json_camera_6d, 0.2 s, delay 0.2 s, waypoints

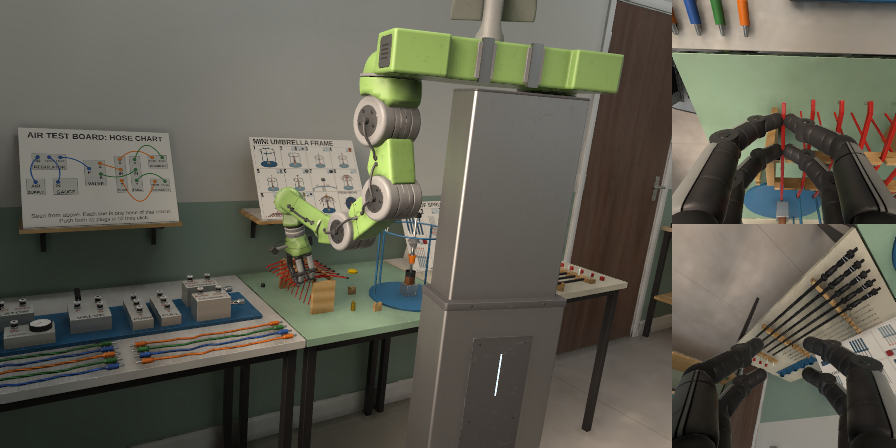R 696 -69 1724, 15 78 60, -96 -5 29, 39, tips 18 -28 147, 18 27 146, -18 27 146, -18 -27 146. L -103 172 1612, 12 94 32, -50 -22 84, 0, tips 18 6 146, 18 -8 146, -18 -8 146, -18 6 146. Base. Camera 639, 7 -97 -22
{"right": {"position": [0.696, -0.069, 1.724], "rotation": [-0.257, 0.619, -0.742, -0.955, -0.046, 0.292], "gripper": 0.039, "thumb": [0.018, -0.028, 0.147], "index": [0.018, 0.027, 0.146], "middle": [-0.018, 0.027, 0.146], "ring": [-0.018, -0.027, 0.146]}, "left": {"position": [-0.103, 0.172, 1.612], "rotation": [-0.859, 0.262, -0.439, -0.496, -0.222, 0.839], "gripper": 0.000, "thumb": [0.018, 0.006, 0.146], "index": [0.018, -0.008, 0.146], "middle": [-0.018, -0.008, 0.146], "ring": [-0.018, 0.006, 0.146]}, "base": [0.000, 0.000, 0.000]}

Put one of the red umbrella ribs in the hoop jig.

{"right": {"position": [0.697, -0.068, 1.725], "rotation": [-0.258, 0.621, -0.741, -0.955, -0.048, 0.292], "gripper": 0.039, "thumb": [0.018, -0.028, 0.147], "index": [0.018, 0.028, 0.147], "middle": [-0.018, 0.028, 0.147], "ring": [-0.018, -0.028, 0.147]}, "left": {"position": [-0.082, 0.107, 1.606], "rotation": [-0.861, 0.267, -0.433, -0.493, -0.227, 0.840], "gripper": 0.000, "thumb": [0.018, -0.007, 0.139], "index": [0.018, 0.011, 0.136], "middle": [-0.018, 0.012, 0.136], "ring": [-0.018, -0.012, 0.136]}, "base": [0.000, 0.000, 0.000]}
